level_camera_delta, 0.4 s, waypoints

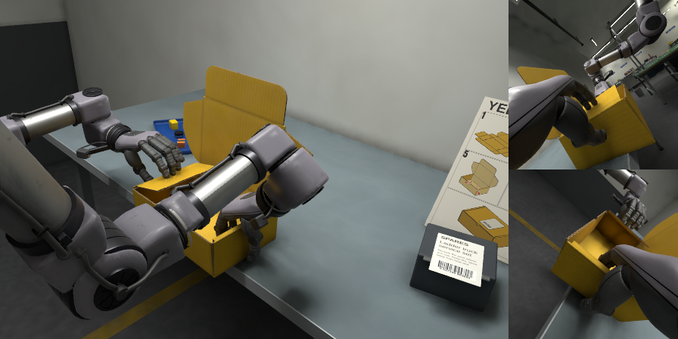R -12 501 624, -2 100 4, -76 -4 65, 47, tips 15 16 125, 23 78 125, 5 78 125, -14 78 121, -35 78 110. L -186 439 776, 60 68 -42, -55 74 39, 49, tips 15 -15 124, 23 -79 125, 5 -79 125, -14 -80 122, -35 -80 110. Base. Camera 1317, 2 47 88, 100 -4 0

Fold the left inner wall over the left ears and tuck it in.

R499515497498501498501t500501499i500501501m500502501r500500500l500500500 L508529495534507538490t500492499i500504500m500502500r501506500l501506500 B500500500
